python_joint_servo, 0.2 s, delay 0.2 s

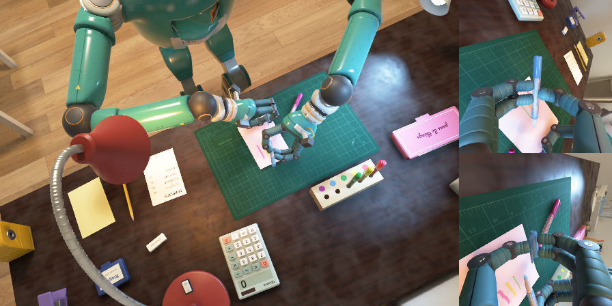R joints 103 56 -71 111 83 -39 -1, 511 67 780, 15 74 -66, 13 65 75, 5, tips 0 -14 128, 12 9 130, -12 9 130. L joints 105 59 -70 85 123 -46 91, 622 9 804, 10 -78 -62, -57 -55 61, 4, tips 0 12 128, 12 -9 130, -12 -9 130. Torso joints 295. Base. Camera 889 -132 1619, -37 5 -93, 41 90 -11
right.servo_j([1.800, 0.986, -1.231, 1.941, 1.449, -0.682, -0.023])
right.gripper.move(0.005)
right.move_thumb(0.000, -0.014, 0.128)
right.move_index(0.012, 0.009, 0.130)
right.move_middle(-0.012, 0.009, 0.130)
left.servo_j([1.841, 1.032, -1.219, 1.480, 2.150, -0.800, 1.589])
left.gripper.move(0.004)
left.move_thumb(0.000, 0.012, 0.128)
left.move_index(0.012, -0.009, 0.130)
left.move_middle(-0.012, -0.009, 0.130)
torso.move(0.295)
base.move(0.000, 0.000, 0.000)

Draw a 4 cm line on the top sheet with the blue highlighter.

right.servo_j([1.794, 0.982, -1.238, 1.932, 1.444, -0.674, -0.030])
right.gripper.move(0.000)
right.move_thumb(0.000, 0.002, 0.118)
right.move_index(0.012, -0.005, 0.122)
right.move_middle(-0.012, -0.005, 0.121)
left.servo_j([1.736, 1.054, -1.153, 1.550, 2.124, -0.680, 1.414])
left.gripper.move(0.000)
left.move_thumb(0.000, -0.003, 0.119)
left.move_index(0.012, 0.006, 0.120)
left.move_middle(-0.012, 0.005, 0.122)
